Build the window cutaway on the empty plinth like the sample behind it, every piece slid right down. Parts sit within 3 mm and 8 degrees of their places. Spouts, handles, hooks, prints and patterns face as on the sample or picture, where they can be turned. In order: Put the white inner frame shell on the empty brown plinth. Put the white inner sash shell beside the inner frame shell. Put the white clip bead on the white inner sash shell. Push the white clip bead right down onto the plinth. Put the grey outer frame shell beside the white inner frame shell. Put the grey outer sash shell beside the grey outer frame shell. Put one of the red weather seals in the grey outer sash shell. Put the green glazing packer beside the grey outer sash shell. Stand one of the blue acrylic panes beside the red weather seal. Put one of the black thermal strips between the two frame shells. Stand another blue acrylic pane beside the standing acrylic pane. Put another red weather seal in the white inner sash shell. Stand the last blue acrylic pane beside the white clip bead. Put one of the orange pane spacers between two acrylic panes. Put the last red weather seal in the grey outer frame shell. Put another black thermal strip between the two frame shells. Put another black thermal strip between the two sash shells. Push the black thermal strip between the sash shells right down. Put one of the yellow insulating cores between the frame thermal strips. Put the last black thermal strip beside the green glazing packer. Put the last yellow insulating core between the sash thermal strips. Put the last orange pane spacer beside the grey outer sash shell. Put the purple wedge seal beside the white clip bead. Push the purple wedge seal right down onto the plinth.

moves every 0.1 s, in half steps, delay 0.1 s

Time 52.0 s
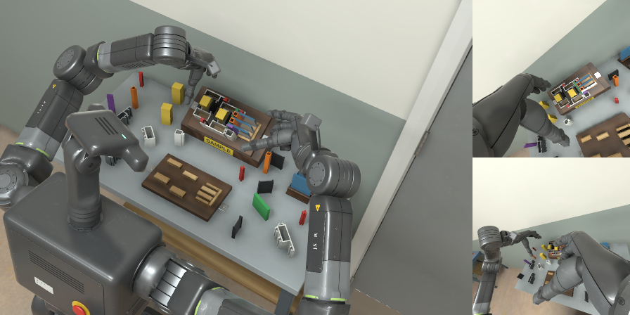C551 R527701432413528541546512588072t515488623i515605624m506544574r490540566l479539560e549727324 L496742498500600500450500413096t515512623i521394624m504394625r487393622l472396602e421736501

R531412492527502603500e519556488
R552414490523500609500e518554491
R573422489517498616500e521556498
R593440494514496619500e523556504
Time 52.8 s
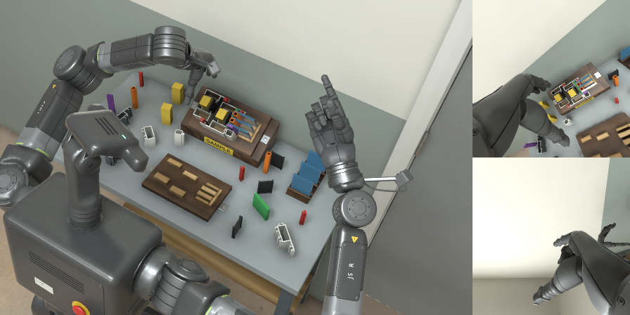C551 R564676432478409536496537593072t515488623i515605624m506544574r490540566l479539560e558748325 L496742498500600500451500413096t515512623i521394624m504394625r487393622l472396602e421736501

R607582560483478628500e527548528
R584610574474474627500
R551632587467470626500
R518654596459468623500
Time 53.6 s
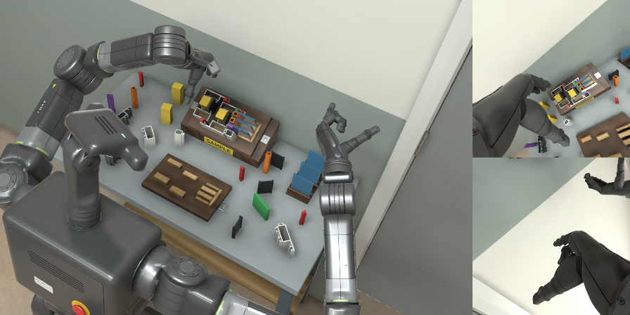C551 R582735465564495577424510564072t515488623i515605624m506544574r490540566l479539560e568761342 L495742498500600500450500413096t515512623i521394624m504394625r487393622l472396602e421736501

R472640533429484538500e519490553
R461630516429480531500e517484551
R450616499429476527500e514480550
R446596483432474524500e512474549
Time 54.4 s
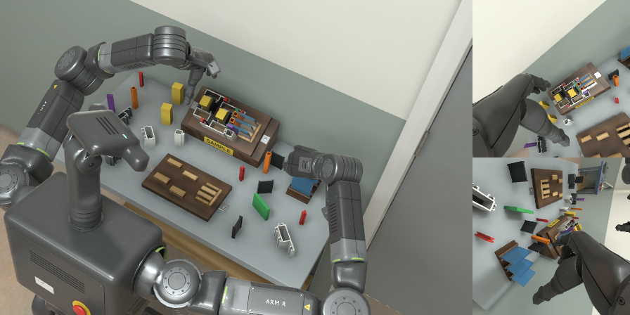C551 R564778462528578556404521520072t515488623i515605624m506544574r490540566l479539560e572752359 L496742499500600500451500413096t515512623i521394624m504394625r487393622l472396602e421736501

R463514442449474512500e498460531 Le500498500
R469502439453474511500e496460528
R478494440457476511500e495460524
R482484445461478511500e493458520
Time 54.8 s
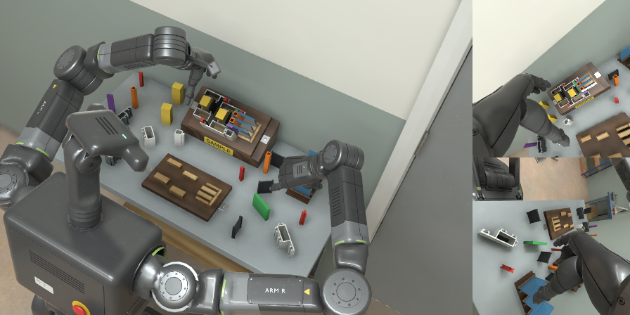C551 R557780449513594532401515496072t515488623i515605624m506544574r490540566l479539560e571744364 L496742499500600500451500413096t515512623i521394624m504394625r487393622l472396602e421736501

R486480445465482510500e493464514
R488476451471484508500e493466514
R493474455474486506500e492468512
R493474462477488507500e493474509
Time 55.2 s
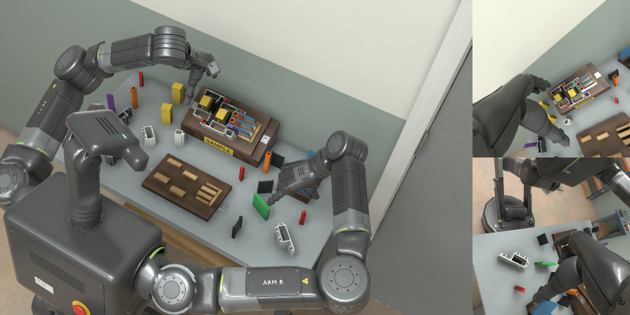C551 R555776439505599513402507482072t515488623i515605624m506544574r490540566l479539560e570737366 L496742498500600500450500413096t515512623i521394624m504394625r487393622l472396602e421736501

R495476467481490506500e493476509
R496478474484492504500e494482507
R497480477488492503500e494484502
R498486484493494503500e497490503
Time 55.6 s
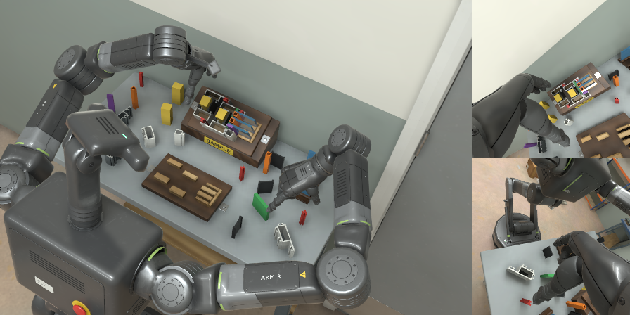C551 R555772433501600502403501476072t515488623i515605624m506544574r490540566l479539560e569733367 L496742499500600500451500413096t515512623i521394624m504394625r487393622l472396602e421736501

R499490492496498502500
hold
hold
R496498500
hold
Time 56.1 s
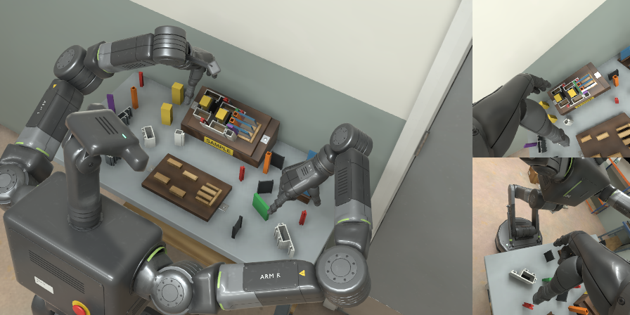C551 R555771432500600500403500475072t515488623i515605624m506544574r490540566l479539560e568732367 L496742498500600500450500413096t515512623i521394624m504394625r487393622l472396602e421736501

hold
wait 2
R495496498
R495494498
hold
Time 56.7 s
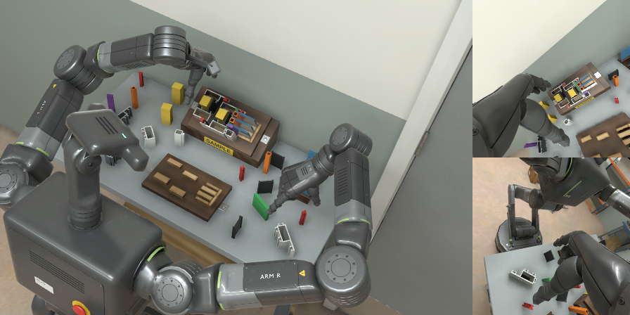C551 R555771431500600500403500475072t515488623i515605624m506544574r490540566l479539560e568732367 L496742499500600500451500413096t515512623i521394624m504394625r487393622l472396602e421736501

hold
hold
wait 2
Li499500500m500513500r500505501
Li497500500m500539491r500528499l501515506
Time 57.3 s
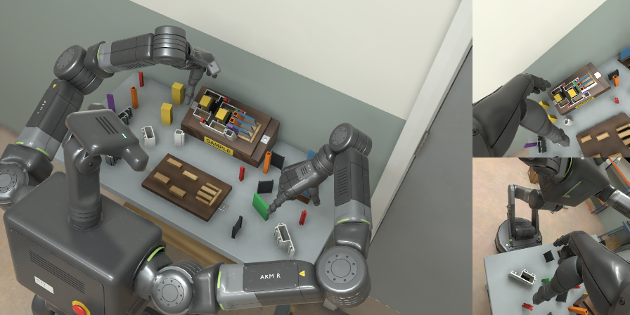C551 R555771431500600500403500475072t515488623i515605624m506544574r490540566l479539560e568732367 L496742499500600500451500413096t515512623i521394624m504397625r488394622l472396602e421736501

Li495500500m501556468r501560477l505546502
Li495500500m502546454r502559452l507563477
Lm502523460r504534448l506547454
Lm501506479r502508467l504519458
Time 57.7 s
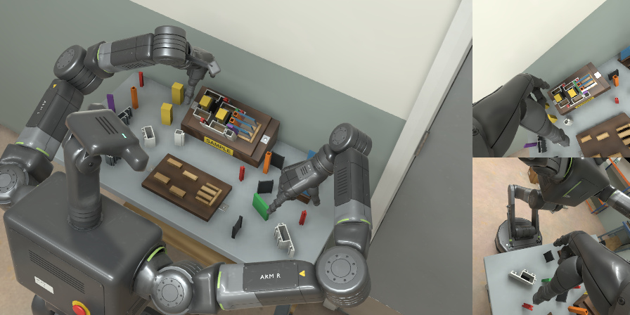C551 R555771431500600500403500475072t515488623i515605624m506544574r490540566l479539560e568732367 L496742498500600500451500413072t515512623i515395624m506455582r490460578l478461583e421736501

Ll500500480
Lr500499497l500498494
Ll500499497
hold
Ll501500499
hold
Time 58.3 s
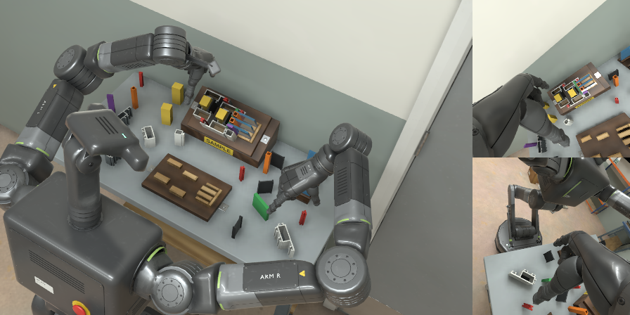C551 R555771431500600500403500475072t515488623i515605624m506544574r490540566l479539560e568732367 L496742499500600500451500413072t515512623i515395624m506457575r490459566l479460560e421736501

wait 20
R497500499t500501500i500496501 L481492506500496500500t500499500i500504501e481484501
R497510499t500506502i500488502 L463488515500488500500t500494502i500512502e463474504
R496538500t500512501i500483501 L434496529502480499500t500488501i500516501e428466508
R496568500497498499500t500515501i500486501 L417514536500474500500t500485501i500507501e406466508
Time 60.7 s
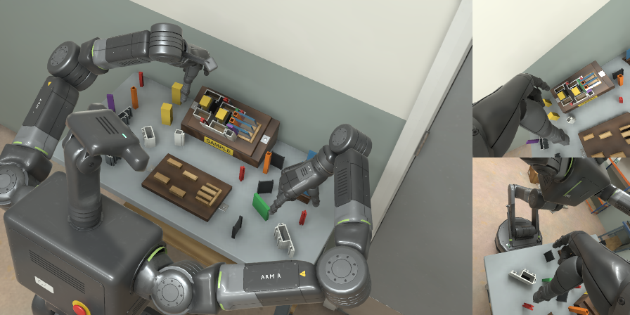C551 R554774431500600501403500475061t515493625i515594626m506544574r490540566l479539560e569734366 L490741501500600500457500410060t515507625i515406626m506457575r490459566l479460560e414732501

R497588499i500489500 L409534542500470500500i500504500e393472507
R497592499t500510500i500495500 L411550541500468500500t500497500i500507500m500500499r500500499l500500499e399480502
R498592496t500511500i500496500 L418566538500466500500t500485501i501522499m500500497r500500497l500500498e403482496
R499586498t500504500i500496500e511542500 L427576532500466500500t500499500i500501500m500500499r500501500l500501500e418482490
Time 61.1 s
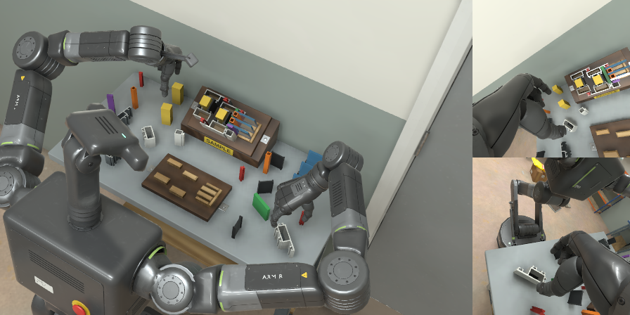C551 R554792431500600499403500474041t515509625i515584625m506544574r490540566l479539560e570739367 L473750509500600500477500403042t515494625i515418626m506456574r490459565l479460559e394727502

R497570499t500503500i500496500 L438586528500468500500i500494500m500500501r500500501e437486489
R497550499t500503500 L447592524500468500500l500500501e456506499
R497526499t500503500 L456600520500468500500e475524508
Rt500501500i500497500 L463602515500468500500e489538515
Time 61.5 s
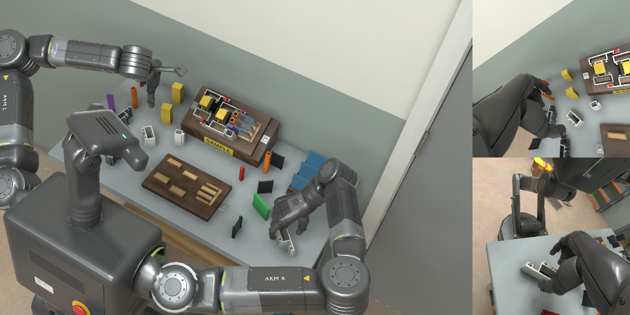C551 R554803431500600499403500474034t515513625i515580626m506544574r490540566l479539560e572744367 L462768514500600500499500400046t515495625i515412626m506456574r490460566l478461560e384727501

Rt500507499i500491499m500500498r500500498l500500499 L470606512500468500500i500499500e501542517
Rt500501500i500501500m500499500r499500500l500499500 L478606509500468500500e511542517
Ri500503500m500500501l500500501 L485604506500468500500
Rr500500501l500500501 L490600502500470500500
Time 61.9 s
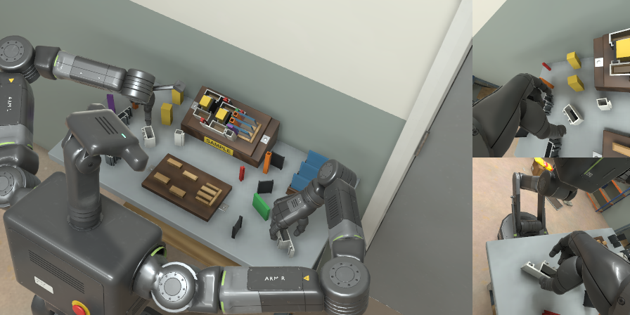C551 R554804431500600499403500474031t515515624i515578625m506543574r490540566l479539560e572745367 L458790516500600500520500402047t515495625i515411626m506456574r490460566l478461560e385736505

L494584500500478500500
L496564500500486500500
L496534500
L497512499
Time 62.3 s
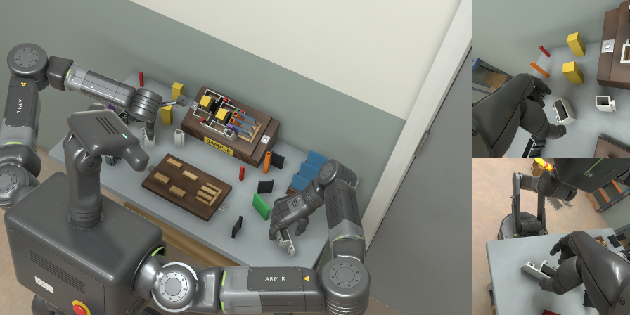C551 R554804431500600499403500474033t515514625i515579625m506544575r490540566l479539560e572745367 L457803517500600500532500405047t515495625i515411626m506456574r490460566l478461560e388743507

hold
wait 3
L497496499500498500500
L496496500
hold
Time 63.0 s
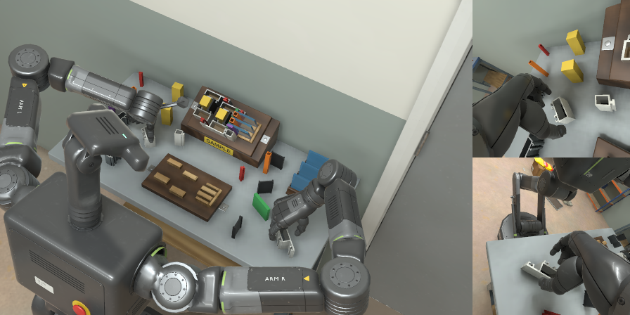C551 R554804431500600499403500474033t515514625i515579625m506544575r490540566l479539560e572745367 L457803517500600500532500405047t515495625i515411626m506456574r490460566l478461560e389743507

hold
hold
L497510499t500496500i500504500
L500524500
L500534500500502500500t500496500i500504500
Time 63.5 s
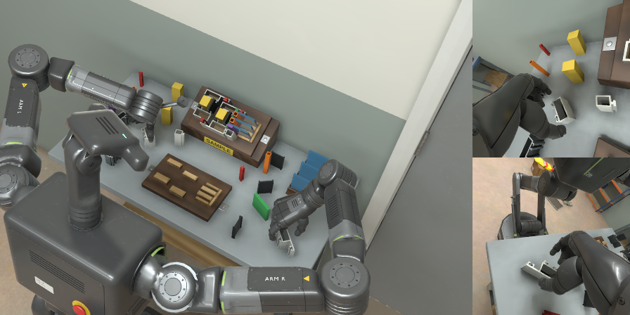C551 R554804431500600499403500474033t515514625i515579625m506544575r490540566l479539560e572745367 L457805517500600500532500405044t515494625i515413626m506456574r490460566l478461560e389744507

L500532500t500496500i500504500e505510502
L497520499i500504500
Lt500497500i500504500
L497500499t500497500i500505500
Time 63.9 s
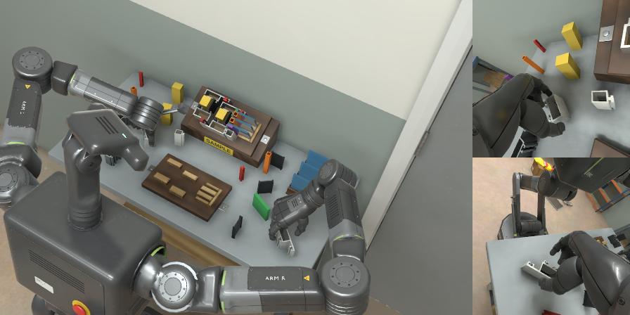C551 R554803431500600499403500474033t515514625i515579625m506544575r490540566l479539560e572744367 L457810517500600500531500405037t515489625i515418626m506456574r490460566l478461560e390745508

Lt500497500i500505500
Lt500497500i500505500
Lt500496500i500505500
Lt500496500i500502500
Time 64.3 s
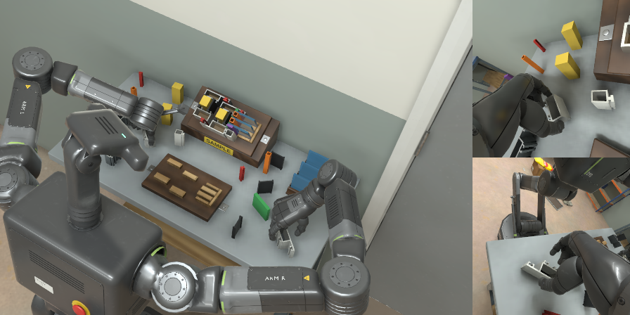C551 R554804431500600499403500474033t515514625i515579625m506544575r490540566l479539560e572744367 L457810517500600500531500405031t515486625i515424626m506456574r490460566l478461560e390745508

Lt500493499i500507499m500500499r500500499l501500499
Lt501485498i502515497m500500497r500500497l501500497
L497490499500502500500t501479496i502522495
L497476499500508500500m500500497r500500497l501500497
L498466496500518500500t501478496i502523495m500500497r500500497l501500498
L501468491500530500500m500500497l501500498
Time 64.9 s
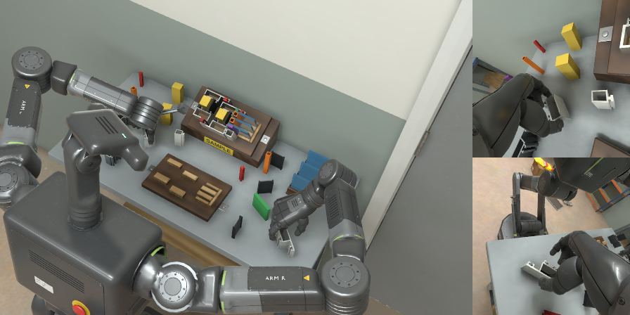C551 R554804431500600499403500474033t515514625i515579625m506544575r490540566l479539560e572744367 L458807517500600500528500404028t515484624i515425625m506456571r490460563l479461556e388744507

L503474486500538500500m500500497r500500497l500500498
L503480481500542500500
L504482479499542498500m500500497r500499497l500500498
L505486476499542498500e467494494
